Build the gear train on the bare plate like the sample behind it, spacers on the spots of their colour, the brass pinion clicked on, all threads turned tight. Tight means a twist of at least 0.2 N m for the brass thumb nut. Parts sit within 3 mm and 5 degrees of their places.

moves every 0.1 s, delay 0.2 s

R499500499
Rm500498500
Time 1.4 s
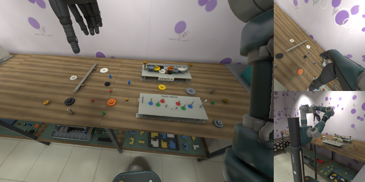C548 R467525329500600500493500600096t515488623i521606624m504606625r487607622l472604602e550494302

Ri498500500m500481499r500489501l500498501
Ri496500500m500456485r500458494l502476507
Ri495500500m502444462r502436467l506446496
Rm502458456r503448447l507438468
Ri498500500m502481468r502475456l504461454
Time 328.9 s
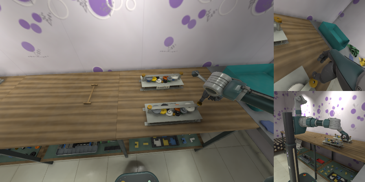C548 R603617344500600500585500553042t519523624i524581625m506580625r490541566l479539559e626554261

R488501491t496489500
R486501495t499487500
R485500501t502488501
R486500505t504491501
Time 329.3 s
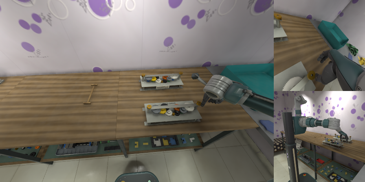C548 R600617340500600500585500553046t509519624i524581625m506580625r490541566l479539559e626554259

R490499509t506495501
R496499511t506499500e498499510
R502499511t504503500e498497508
R505499509t502505500
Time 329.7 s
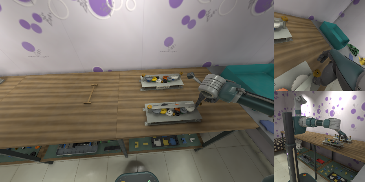C548 R596617342500600500585500553058t513507625i524581625m506580625r490541566l479539559e625555263

R509500505t501507500
R511500501t500508500
R513500497t498509500
R512500492t495510499
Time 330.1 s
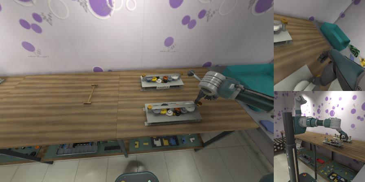C548 R599617346500600500585500553058t518507624i524581625m506580625r490541566l479539559e625554265

R508500488t492509499
R504500484t488506499
R498501483t487500500
R493501485t488493501
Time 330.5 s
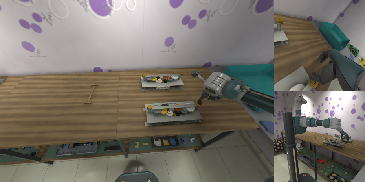C548 R603617343500600500585500552042t521523623i524581625m506580625r490541566l479539559e626554260

R488501490t493490501
R485500496t497489501
R485500501t502493500
R487500503t505495500
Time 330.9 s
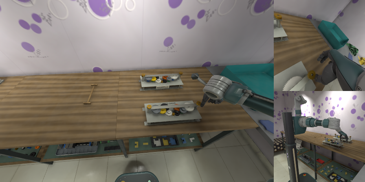C548 R600617340500600500585500553048t508517624i524581625m506580625r490541566l479539559e626554260

R492500502t507497500
Rt507500501
Rt504501501
Rt503502500
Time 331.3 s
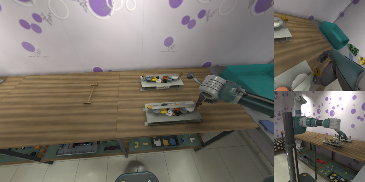C548 R596618341500600500585500553055t512510624i524581625m506580625r490541566l479539559e626554263

Rt503503500
R499499503t502503500
R499499508t502504500
R501499512
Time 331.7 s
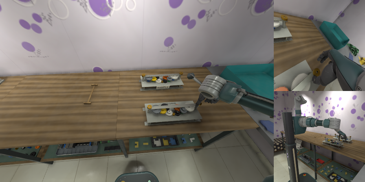C548 R596618341500600500585500553054t514511624i524581625m506580625r490541566l479539559e626554263

R504499512t502506500
R508499509t502507500
R511500504t500508500
R513500499t499508500
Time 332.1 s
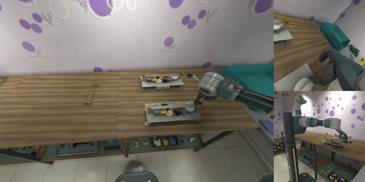C548 R597617345500600499585500553056t517509624i524581625m506580625r490541566l479539559e625555266

R513500494t497507500
R510500490t494506499
R506500486t491503499
R500500484t490498500
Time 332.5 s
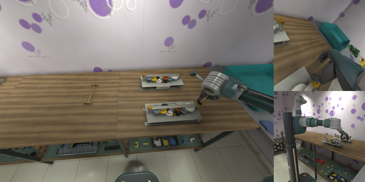C548 R602617345500600500585500553047t522518625i524581625m506580625r490541566l479539559e625554263

R495501485t490493500
R490501488t493490501
R487501493t497488501
R485500498t500488501
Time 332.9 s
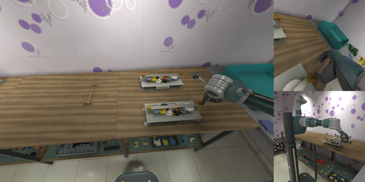C548 R601617340500600500585500553043t511522623i524581625m506580625r490541566l479539559e626554259

R486500504t503492500
R490499508t505495500
R494499510t505498500
R499499510t505501501
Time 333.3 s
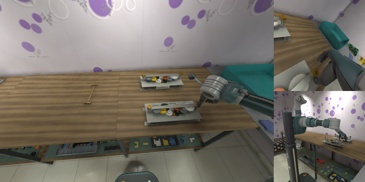C548 R597618341500600500585500553056t510509624i524581625m506580625r490541566l479539559e626554262

R503499510t506504501
R507499510t509507501
R510499506t507510500
R513499500t504512500
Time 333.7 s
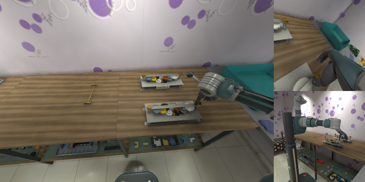C548 R597618345500600499584500553061t513504624i524581625m506580625r490541566l479539559e625555266

R513499494t501512500
R510500490t497510500
R506500486t493507500
R502501484t490503500
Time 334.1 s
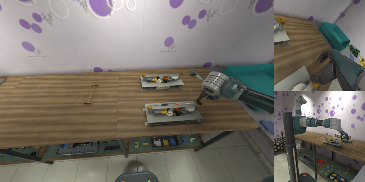C548 R601617345500600500585500553051t524514624i524581625m506580625r490541566l479539559e625555263

R497501484t488497500
R491502487t488492500
R486501491t491487501
R483501496t495485501
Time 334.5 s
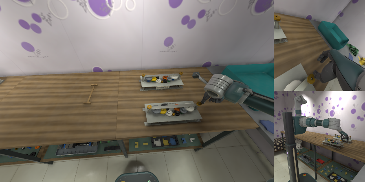C548 R602617341500600500585500553039t516526623i524581625m506580625r490541566l479539559e626554259

R483501501t499485501
R487500503t504488500
R493499501t505494500
Rt505500500
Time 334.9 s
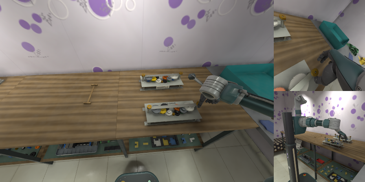C548 R596618341500600500585500553055t509510624i524581625m506580625r490541566l479539559e626555263

Rt504504500
Rt503505500
R497500498t501504500i500497500m500497500
R491499495t501508500i500491500m500495500
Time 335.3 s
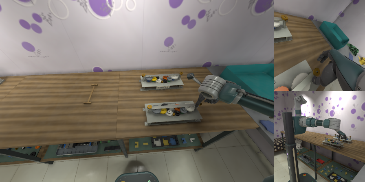C548 R596618341500600500585500553055t514510624i524581625m506580625r490541566l479539559e625555263

R486499491500495500500t500511500i500495500
R490498493500475500500t500506500i500496500m501496500
R496499496500455500500t500503500i500496500m501496500
R501499498501445500500t500502500m500496500
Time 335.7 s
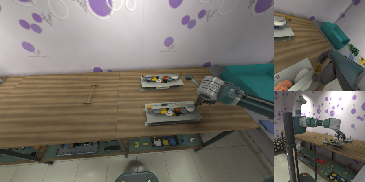C548 R592618338500600499577501563039t515520624i524574625m506575625r490541566l479539559e626555260

R501499498501445500500t500503500m500497500
R501498499501451500500t500502500i500500501m500499500e503496466
R500499500501457500500t501506499i500498499m500497499r500500499l500500499
R500499500501460501500t500499500i500501500m500501500r500500501l500500501
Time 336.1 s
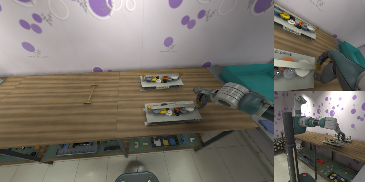C548 R592618338500600499523501597034t515522624i524570625m506571625r490541566l479539559e628552246

R501498500501462501500t500503500i500498500m500498500r500499500l501500500
R500499500501463500500t500498501i500501501m500501501r500500501l500500501
R500499500501463500500t500502500i500499500m500499500
R499499499501461500500t500499500i500501500m500501500
